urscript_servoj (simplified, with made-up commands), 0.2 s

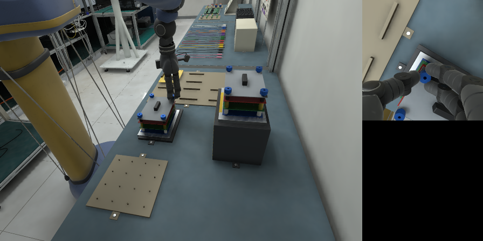R joints 77 54 -105 119 -71 -18 -126, 573 -295 105, -1 1 -100, 16 -99 -1, 6, tips 0 -15 176, 15 14 178, -15 13 178. Torso joints 894. Base. Camera 570 -1029 538, 3 78 -62, 99 -10 -7
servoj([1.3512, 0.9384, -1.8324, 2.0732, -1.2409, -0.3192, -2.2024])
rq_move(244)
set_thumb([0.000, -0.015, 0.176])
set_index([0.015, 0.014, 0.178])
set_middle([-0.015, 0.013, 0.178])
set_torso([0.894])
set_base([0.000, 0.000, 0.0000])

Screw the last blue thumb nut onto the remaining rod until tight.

servoj([1.3347, 0.9417, -1.8100, 2.0692, -1.2492, -0.3215, -1.9654])
rq_move(255)
set_thumb([0.000, -0.011, 0.174])
set_index([0.015, 0.008, 0.176])
set_middle([-0.015, 0.008, 0.175])
set_base([0.000, 0.000, 0.0004])
